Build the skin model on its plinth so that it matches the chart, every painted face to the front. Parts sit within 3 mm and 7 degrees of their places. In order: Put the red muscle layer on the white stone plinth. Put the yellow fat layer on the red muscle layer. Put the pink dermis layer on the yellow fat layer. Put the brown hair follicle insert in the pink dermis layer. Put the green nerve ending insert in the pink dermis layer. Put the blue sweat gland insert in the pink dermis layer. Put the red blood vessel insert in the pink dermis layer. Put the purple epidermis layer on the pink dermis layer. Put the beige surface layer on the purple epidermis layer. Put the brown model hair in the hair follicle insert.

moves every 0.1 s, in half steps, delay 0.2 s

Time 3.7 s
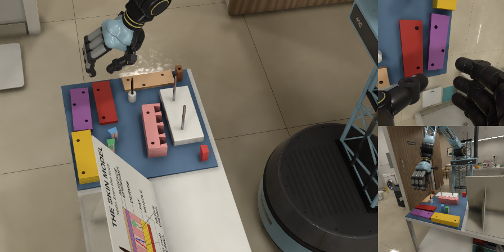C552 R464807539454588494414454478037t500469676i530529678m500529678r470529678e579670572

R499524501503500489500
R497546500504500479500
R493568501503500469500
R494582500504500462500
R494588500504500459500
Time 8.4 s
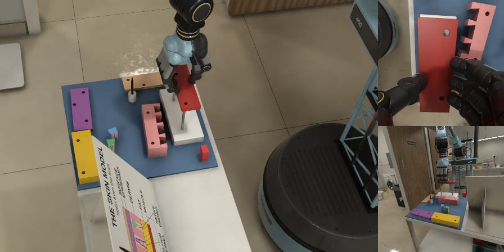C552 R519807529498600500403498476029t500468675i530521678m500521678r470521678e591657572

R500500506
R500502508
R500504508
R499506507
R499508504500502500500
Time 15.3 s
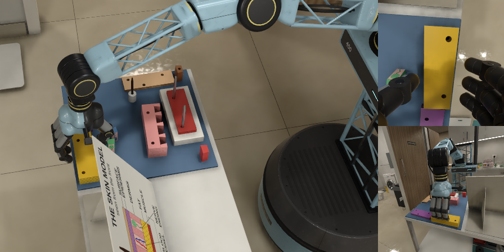C552 R454836487499600500403499475064t500455676i530542678m500542678r470542678e559745534

R500534500t500503500i500498500m500497500r500498500
R501518499t500505500i500495500m500495500r500495500
R500506500t500505500m500495500
R500502500t500505500i500495500m500495500r500495500
R500500500t500505500i500495500m500495500r500495500
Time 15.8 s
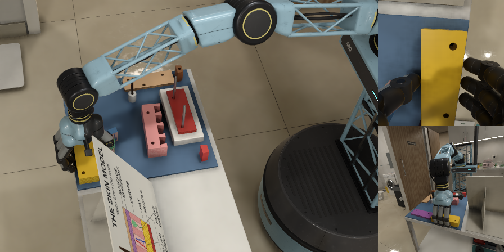C552 R454843486500600500403500475057t500458676i530539678m500538678r470539678e558750533

Rt500505500i500495500m500495500r500495500
Rt500501500i500495500m500495500r500495500
Rt500502500i500499500m500499500r500499500
Rt500510498i500496499m500496499r500496499
Rt500518495i500493498m500492498r500493498
Rt500522493i500490497m500490497r500491497
Rt500521494r500491498
R500480503i500489498m500489498r500490498
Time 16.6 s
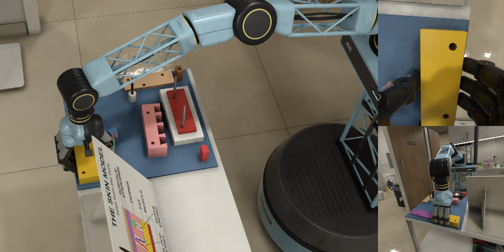C552 R454844486500600500403500475049t500462676i530535678m500534678r470534678e558750533

R500452506r500489498
R499426510
R500416511
R507414516
R520412523
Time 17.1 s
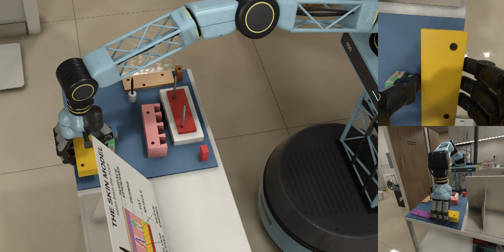C552 R454832488500600500403500475048t500463676i530535678m500535678r470534678e559744534

R537420531
R551436537e527394564
R565454542e533394575
R575468546e540396571
R586478549e548398562
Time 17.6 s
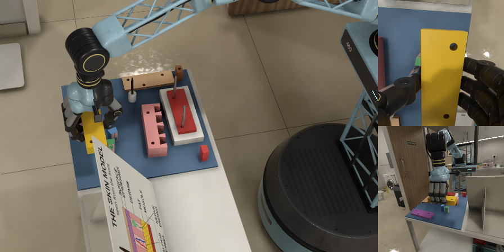C552 R464815496499600500403499475048t500463676i530535678m500535678r470534678e565719547

R595482552e555400561
R601484558e562404559
R603482561e567408555
R606484561e569416549
R605484562e571420545
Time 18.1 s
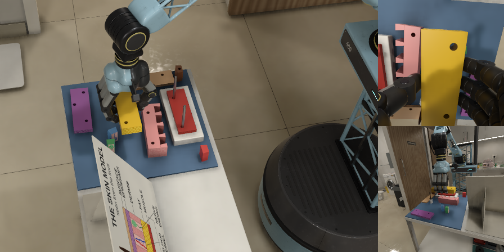C552 R488810509499600500403499475048t500463676i530535678m500535678r470534678e580693562

R605486562e574428542
R601486558e574434537
R596490553e571442531
R575498544e554458522
R552506532e533476515
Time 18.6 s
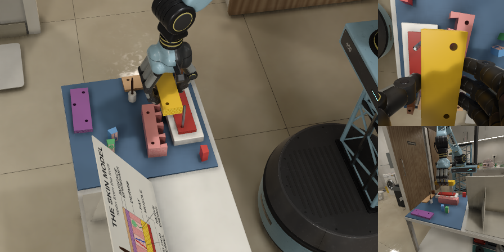C552 R514807524499600500403499475048t500463676i530535678m500535678r470534678e599675572

R525506514
R509502506
hold
hold
hold
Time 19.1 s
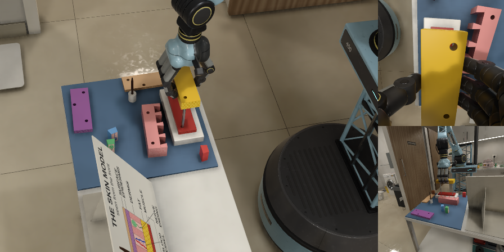C552 R521809528500600500403500475048t500463676i530535678m500535678r470534678e604671574

R501500499m500488497
R501504499500500503500
R501508499
R501508499500500503500
R500508500
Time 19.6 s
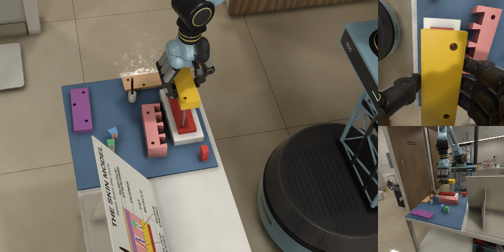C552 R522810528499600500403499475048t500463676i530535678m500534678r470534678e604671573

R500508500
R501508501
hold
hold
hold
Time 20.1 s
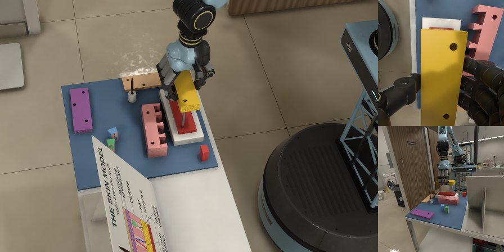C552 R522812528498600500403498475048t500463676i530535678m500534678r470534678e603672573

R500500500
R500512500e501514501
R500530500e501532501
R500546500e500546500
R500554500e497548500
R500554500e494548500
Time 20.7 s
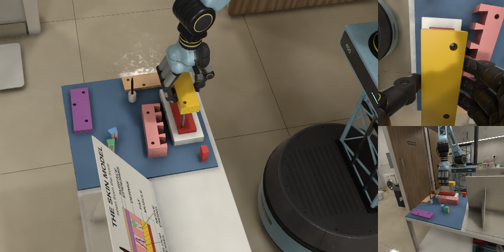C552 R522816528498600500403498475048t500463676i530535678m500534678r470534678e602677573

R500546500e499544501
R500540500e503542500
R500540500e503542500
R500540500e503542500
R500530500e507538501
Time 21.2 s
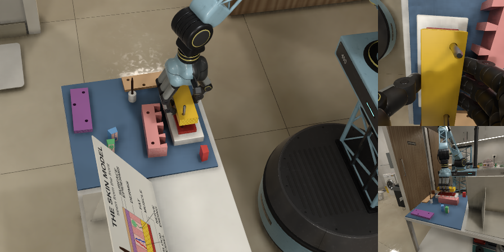C552 R522829528498600500403498475048t500463676i530535678m500534678r470534678e602689573

hold
hold
hold
hold
hold
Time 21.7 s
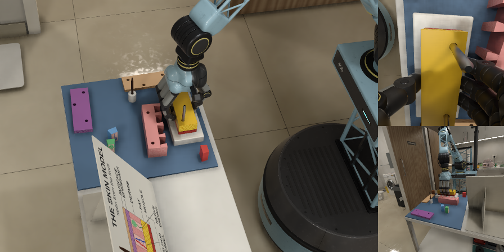C552 R522834528498600500403498475048t500463676i530535678m500534678r470534678e603694573

Rt500518496i500489497r500490498
R500502500t500509498i500495499m500494499r500495499
Rt500500499i500500501m500500501r500500501
Rt500499500i500501500m500501500r500501500
Ri500501500r500501500
Rt500499500i500501499m500501499r500501499
Ri500502500m500502500r500502500
Rt500495500i500506500m500506500r500506500
R499486499500506500500t500494500i500505500r500505500
R493458493500518500500t500496500
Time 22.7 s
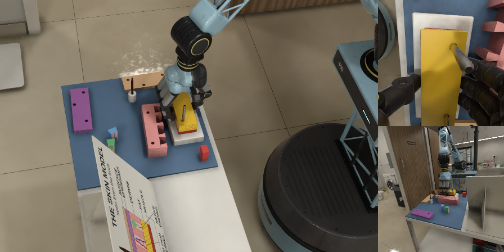C552 R522834528498600500403498475054t500460676i530537678m500537678r470537678e602694573

R484432487500538500500
R474420480499558501500t500496500i500504500m500504500r500504500
R469420475497574500500t500493500i500507500m500507500r500508500
R467422473499578499500t500490500i500510500m500510500r500511500
R467424473499578499500t500488500i500511500m500511500r500512500
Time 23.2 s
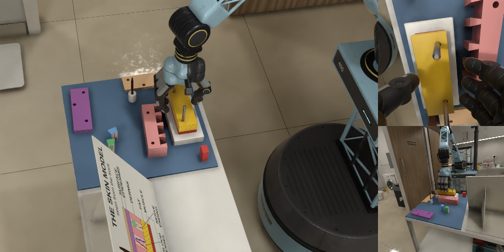C552 R518821525498600500400498506065t500455676i530543678m500543678r470543678e608690568

R467426473499578499500t500488500i500512500m500512500r500512500e507496470
R467426473497578500500t500490500i500510500m500510500r500509500e504500473
R467428473497578500500r500506500e501502473
R467432473499578501500
R469440475496578504500
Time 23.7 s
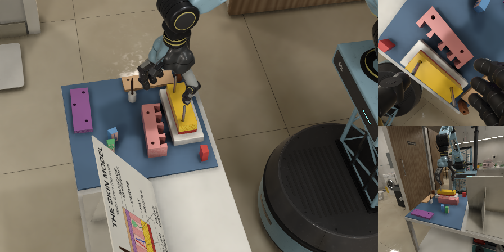C552 R509801518498600499428499569095t500440676i530559678m500559679r470559678e610689560

R473476476492570514500
R480526483486554525500
R489568489483536537500
R497588497483518540500
R504592501487506538500
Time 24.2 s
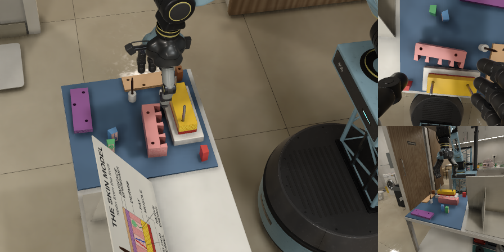C552 R502796512486599496478501598099t500438676i530560678m500560679r470560678e614686554

R506578503492500531500
R506560500493500524500
R504534501496500516500
R503514500499498507500
hold
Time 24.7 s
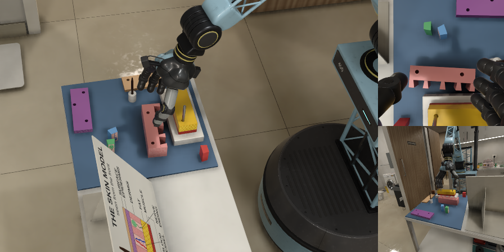C552 R502815512460591488483505598099t500438676i530560678m500560679r470560678e618685553

R501500501
hold
hold
Rt500499500
Rt500490500i500509499m500509499r500509499
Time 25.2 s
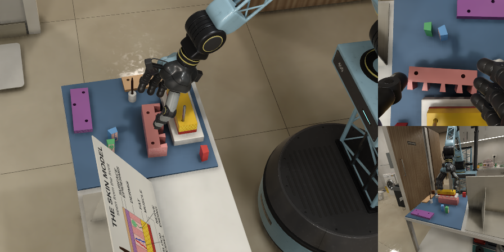C552 R502815512459590488482505598099t500438676i530560678m500560679r470560678e618684553

Rt500471497i500525496m500526496r500525496
Rt500454488i500544490m500547488r500542491
Rt500452481i500544486m500548483r500542487
Rt500467484i500531487r500531487
Rt500482488i500519489m500517490r500520488
Rt500492494
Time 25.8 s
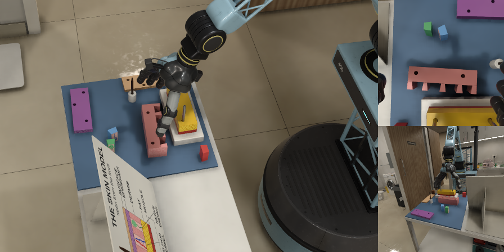C552 R502815512459590488482505598152t500393665i530605668m500608667r470603669e618684553

Rt500495496m500503498
Rt500496497r500504498
R500502500501500499500t500503503i500498501m500498501r500498501
R500510500503500492500t500508507i500494503m500494503r500493504
R497522500506500483500t500512510i500490506m500490506r500489508e463520503
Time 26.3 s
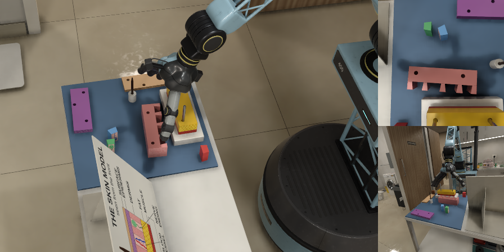C552 R502815512459590488482505598152t500381656i530618660m500619660r470617661e618685553

R494536500508502472500t500513510i500489507m500489507r500488508
R494544500511502463500t500513509i500489508m500489508r500489508
R496548499513500462500t500507505i500489508m500489508r500493505
R496548499513500462500t500505503i500490507m500490507r500495503
R496550499510500467500t500504502i500495503m500494503r500495503
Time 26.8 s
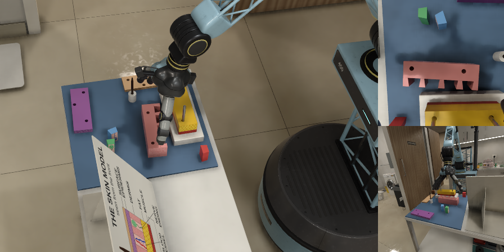C552 R502823512479598494484502599152t500395668i530605669m500605669r470603671e604693552

R496552499507500476500t500504503i500496503m500496503
R499550501504500487500t500502502i500498501r500497502
R500542500t500502502i500497502m500497502r500497502
R500526500t500505503i500494503m500494503r500496502
R500512500t500507504i500495503m500493504r500496503
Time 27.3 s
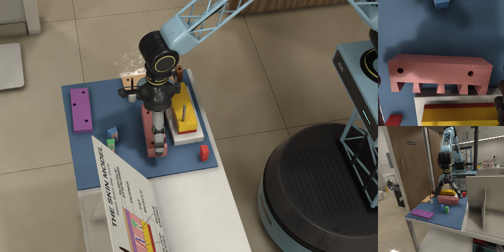C552 R502836512500600501484499599152t500400672i530597674m500597675r470597674e592704548

Ri500496503m500495503r500496503
Rt500505502i500496501m500495501r500496502
Rt500499499i500494501m500494500r500493501
Ri500494500m500499500r500493501
Ri500501500m500501500r500495500
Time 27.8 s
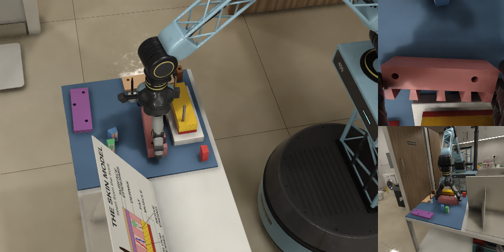C552 R502838512500600501484499599152t500405675i530590678m500590678r470591678e591705548

Rt500505502i500499500m500497501r500500501
Rt500513506i500496502m500492502r500497502
Rt500519507i500490503m500488503r500491503
Rt500519507i500490503r500488503
Rt500520507i500488503m500487503r500487503
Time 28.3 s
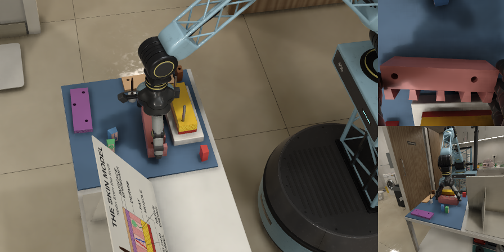C552 R502838512500600501484499599152t500406675i530587678m500588678r470588678e591705548

hold
hold
R501472499r500489503
R501442499
R500406500e533468510
R501392501e535466513
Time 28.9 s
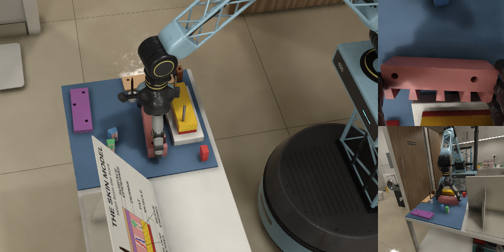C552 R502835512500600500484500599152t500406675i530586678m500586678r470586678e593703549

R506382506e542462514
R517386514501498499500e547460515
R535402532501496499500
R555426549500492500500
R572456563500492500500
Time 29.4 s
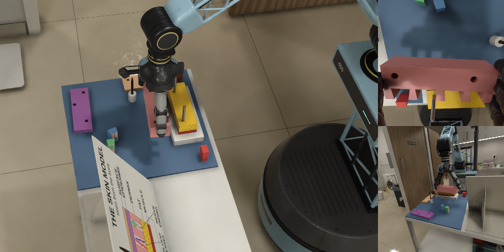C552 R504809514500600501483499599152t500406675i530586678m500586678r470586678e605692553

R574482568499492499500
R558504555500494497500
R540512537499496499500
R520508517501498499500
hold
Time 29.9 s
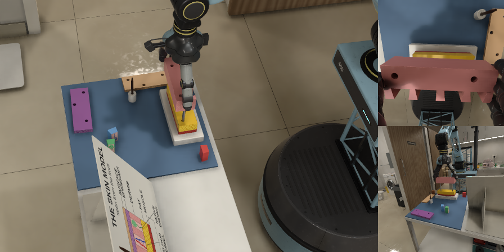C552 R520802528499600500477499597152t500406675i530586678m500586678r470586678e621683559

hold
hold
hold
R500502500
R500506500499500501500
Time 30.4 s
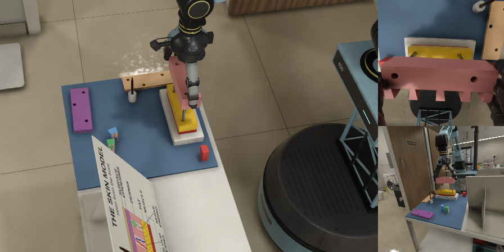C552 R521803529500600501477499597152t500406675i530586678m500586678r470586678e621682559

R501508501
R500508503499500501500t500519507m500487504
R500508500
R500510500
R500508500
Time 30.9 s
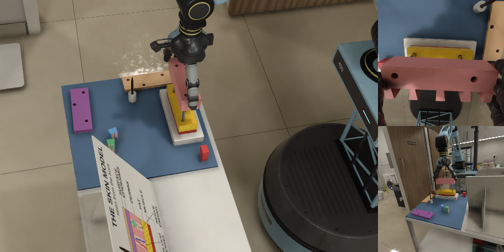C552 R521805529499600500477500597152t500406675i530586678m500586678r470585678e620683559

hold
hold
hold
R503522500
R501546501
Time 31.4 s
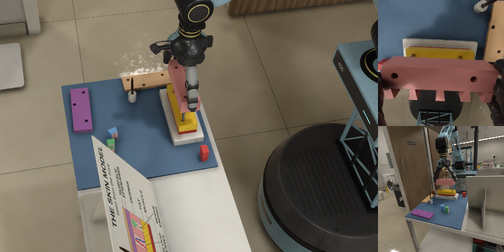C552 R521806529499600500477500597152t500406675i530585678m500586678r470585678e620683559

R500562500
R500556500
R503544500
R501528501499500501500
R500512500
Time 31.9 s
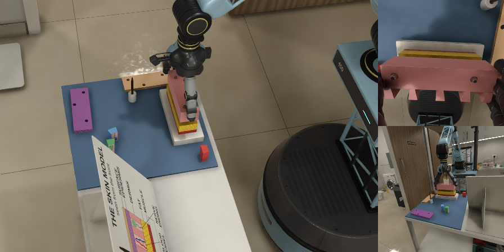C552 R522820529500600500477500597152t500406675i530585678m500586678r470585678e614686558

hold
R500498500
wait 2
Rt500518507r500490503
R500500500t500513505i500492502m500490502r500492502
Rt500505502i500498501m500497501r500498501
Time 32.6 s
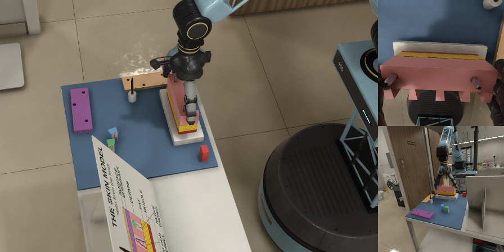C552 R521821529499600500477500597152t500405675i530585678m500586678r470585678e613687559

R500502500t500501500i500501500m500501500r500501500
Rt500500501
Rt500499500i500501500m500501500r500501500
Ri500501500
R500496500t500498498i500503500m500502500r500503500e500500508
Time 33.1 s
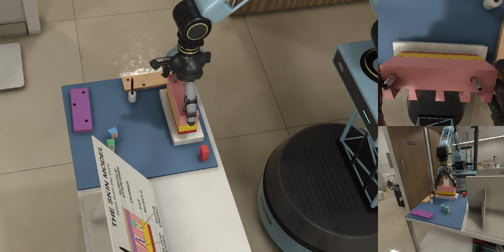C552 R521822529499600500477500597152t500402674i530587678m500588678r470587678e613687559

R500472500t500495496i500508497m500508497r500508497
R501448501t500494495i500509496m500509496r500509496
R503454500t500497498m500507497
R500480500t500500501
hold
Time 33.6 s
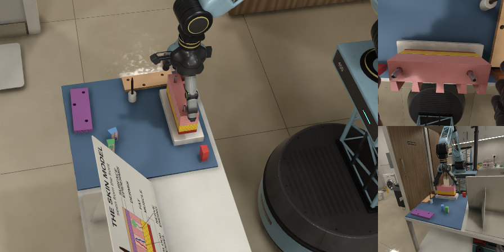C552 R522814529498600500477500597152t500398670i530596675m500596675r470596675e617684560

hold
Rt500502501
Rt500502500i500502499r500502499
Rt500503501i500509496m500498501r500509496
Rt500504502i500514493m500496502r500514493
Rt500506503i500519489m500494503r500519489
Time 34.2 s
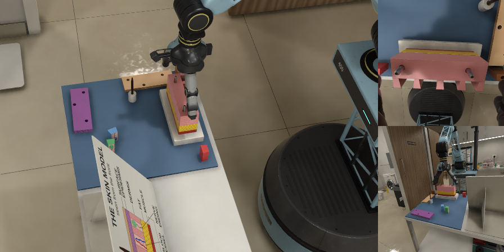C552 R521814529499600500477500597152t500401672i530598674m500597674r470598674e617685560

Rt500506503i500519486m500494503r500520486
Ri500513490r500513490
Ri500508493r500508493
Rt500501501r500503497
hold
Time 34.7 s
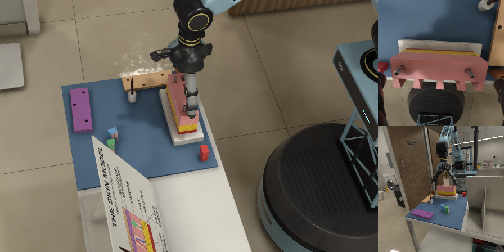C552 R521814529499600500477500597152t500407675i530622659m500591677r470622659e617685560

hold
Re501500490
hold
Re506500480
hold
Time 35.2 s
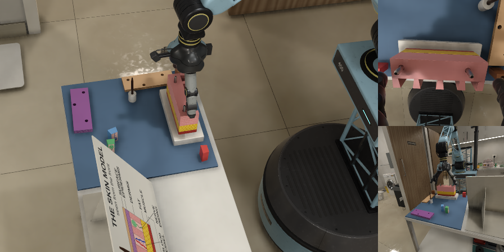C552 R521814529499600500477500597152t500407676i530625657m500590678r470625657e617685559

R500492500t500503500m500496500e508496483
R500478506t500507500m500492500
R500468517500500506500t500509500m500490500
R502466541499500513500t500510500m500490500
R500474562497500517500t500510500m500490500
